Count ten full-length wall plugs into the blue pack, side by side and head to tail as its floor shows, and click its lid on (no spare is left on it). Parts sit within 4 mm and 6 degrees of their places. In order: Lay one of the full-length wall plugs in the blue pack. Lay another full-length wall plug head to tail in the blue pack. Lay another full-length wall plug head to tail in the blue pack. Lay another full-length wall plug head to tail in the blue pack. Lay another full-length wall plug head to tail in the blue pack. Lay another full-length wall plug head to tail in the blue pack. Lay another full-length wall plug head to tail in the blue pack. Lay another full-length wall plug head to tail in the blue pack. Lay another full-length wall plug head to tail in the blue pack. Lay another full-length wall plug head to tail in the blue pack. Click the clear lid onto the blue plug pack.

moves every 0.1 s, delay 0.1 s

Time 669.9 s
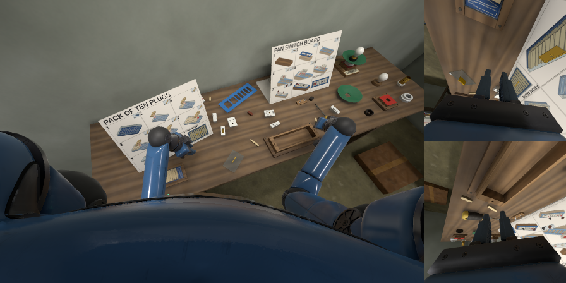C564 R637676357526581553410500543022e575646264 L482676325537591518455500589022e449650238

R508501505500492500500 L549500513502522496500
R508502505500492500500 L549500513501522495500
R508502505501492500500 L549500513500523495500
R508501505501492500500 L549501513500522496500
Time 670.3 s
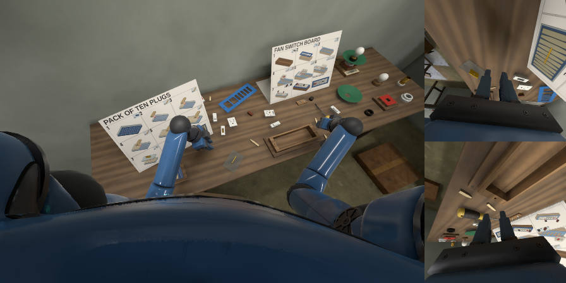C564 R640676360519581555405500532022e579644266 L504677331547588505488500599022e451651254

R508502504500492500500 L548501512500522496500
R508502505500492500500 L548501512500522495500
R508503505501492500500 L547502512500522495500
R507503504501492500500 L547503512499522496500
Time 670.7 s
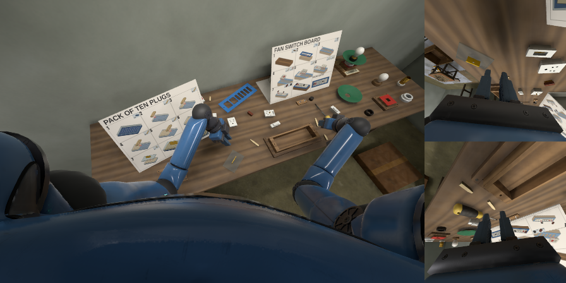C564 R644677361513581558402500521022e583642269 L523677335551586490517501598022e460648271

R507504504500492500500 L547503513499522496500
R507504504500493500500 L546504513499522496500
R506505504501493500500 L544506512499522497500
R504505503501494500500 L536506509499518497500
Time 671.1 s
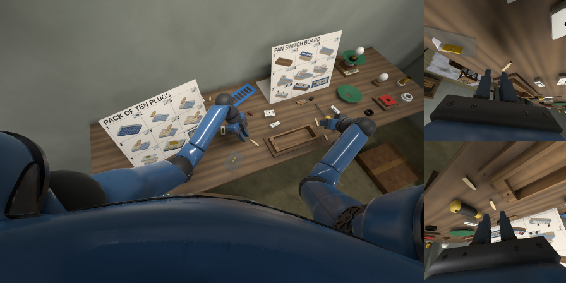C564 R647679364505580560400500508022e588640271 L546680341548582469553500585022e473639289

R503504501500495500500 L526505507499513498500
R502502500500496500500 L514504505499508499500
R501501500 L507502502500504499500
hold
